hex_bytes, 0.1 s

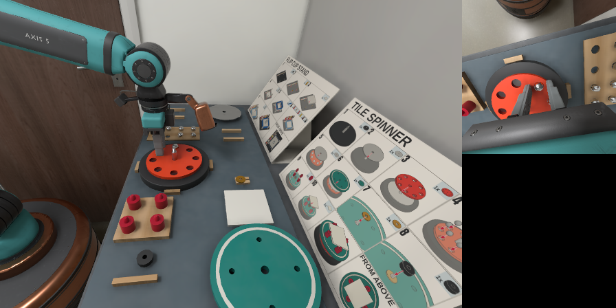R -174 361 505, 0 100 0, -13 0 99, 30. Base. Camera 422, 4 59 81, 100 -7 0

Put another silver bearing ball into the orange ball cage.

7FC80A7BD800800800B9A800800800
